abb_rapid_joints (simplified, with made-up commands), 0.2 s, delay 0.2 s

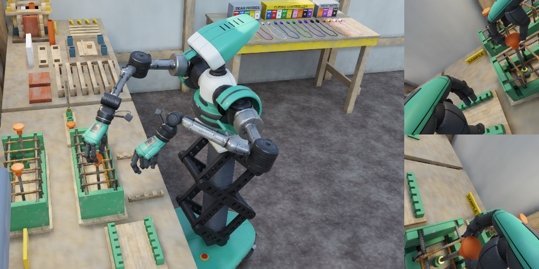R joints 108 1 -100 61 87 -54 32, 599 142 242, 0 2 -100, 83 55 1, 32, tips 5 23 123, 27 66 125, 9 74 125, -10 43 56, -21 38 54. L joints 88 82 -67 125 71 -78 47, 462 301 274, 0 0 -100, -100 -6 0, 41, tips 15 -19 125, 24 -74 125, 6 -74 126, -9 -40 65, -21 -39 60. Torso joints 266. Base. Camera 878 1527 1284, -38 -74 -55, -91 41 7
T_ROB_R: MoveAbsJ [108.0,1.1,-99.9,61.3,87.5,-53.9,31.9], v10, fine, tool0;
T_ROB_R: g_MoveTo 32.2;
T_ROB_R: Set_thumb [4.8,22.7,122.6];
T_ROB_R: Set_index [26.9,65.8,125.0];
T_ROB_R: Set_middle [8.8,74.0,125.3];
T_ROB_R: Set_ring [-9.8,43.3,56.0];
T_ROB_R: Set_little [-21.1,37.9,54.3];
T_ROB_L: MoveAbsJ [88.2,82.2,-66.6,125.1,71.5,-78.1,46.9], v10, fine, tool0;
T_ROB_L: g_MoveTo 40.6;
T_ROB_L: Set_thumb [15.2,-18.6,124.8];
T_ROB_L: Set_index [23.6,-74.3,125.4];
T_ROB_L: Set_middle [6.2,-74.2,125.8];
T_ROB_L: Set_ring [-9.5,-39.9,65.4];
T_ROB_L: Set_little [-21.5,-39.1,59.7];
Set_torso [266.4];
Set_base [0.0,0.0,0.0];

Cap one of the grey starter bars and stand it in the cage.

T_ROB_R: g_MoveTo 42.2;
T_ROB_R: Set_thumb [6.8,16.0,122.9];
T_ROB_R: Set_index [26.7,73.4,125.2];
T_ROB_R: Set_middle [8.9,80.3,125.5];
T_ROB_R: Set_ring [-9.9,42.9,56.8];
T_ROB_R: Set_little [-20.8,37.9,54.8];
T_ROB_L: g_MoveTo 40.4;
T_ROB_L: Set_thumb [15.3,-18.7,124.8];
T_ROB_L: Set_index [23.4,-74.0,125.3];
T_ROB_L: Set_ring [-9.5,-39.9,65.5];
T_ROB_L: Set_little [-21.1,-39.2,59.1];
